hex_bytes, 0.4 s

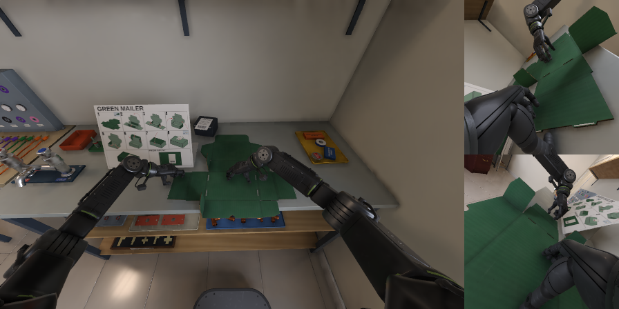R 31 582 421, -4 100 2, -99 -4 16, 81, tips 13 -10 103, 18 89 104, 3 90 105, -11 90 102, -24 88 86. L -258 589 424, 16 98 10, -87 19 -46, 33, tips 12 -8 92, 13 -70 93, 5 -37 63, -8 -34 56, -18 -33 50. Base. Head 0 45. Camera 594, 0 70 71, 100 0 0

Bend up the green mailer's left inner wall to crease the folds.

8008008008008008001A98008008008008008008008008008008008008008008008237BB80A8008008009758147FC7FC800800800800800800800800800800800800800800800800800
